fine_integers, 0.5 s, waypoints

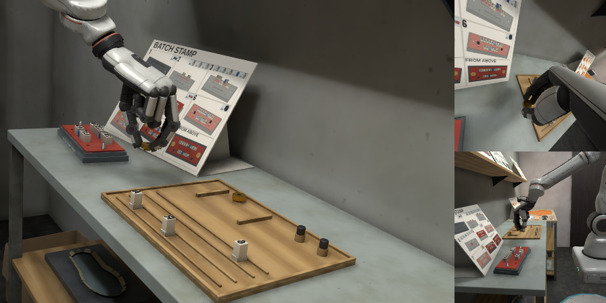R 517 -104 96, 3 -4 -100, 72 -69 5, 18, tips 21 46 176, 34 85 178, 9 84 177, -14 61 80, -31 59 73. Base. Camera 15 -1037 388, 58 76 -27, 81 -58 12
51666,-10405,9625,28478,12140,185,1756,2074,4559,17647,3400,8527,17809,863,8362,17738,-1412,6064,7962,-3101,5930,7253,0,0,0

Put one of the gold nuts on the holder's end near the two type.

49232,4075,9437,25753,17483,231,273,2189,6057,17263,3195,7730,17560,886,7871,17557,-1422,6072,7894,-3024,5882,7285,3,0,2
